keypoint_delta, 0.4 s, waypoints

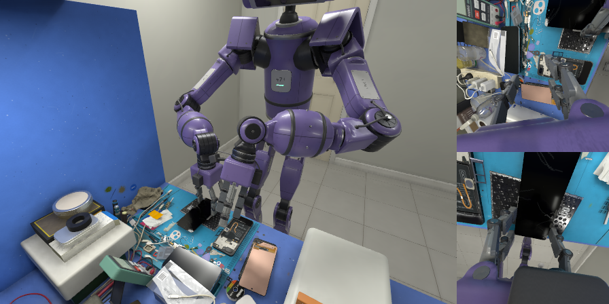R -74 537 616, 0 100 0, -83 0 56, 75. L -5 428 441, -26 93 -26, 18 31 93, 60. Camera 563, 0 46 89, 100 0 0

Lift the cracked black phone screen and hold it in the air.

R495464511498500512502500487 L441505509535501536530527531
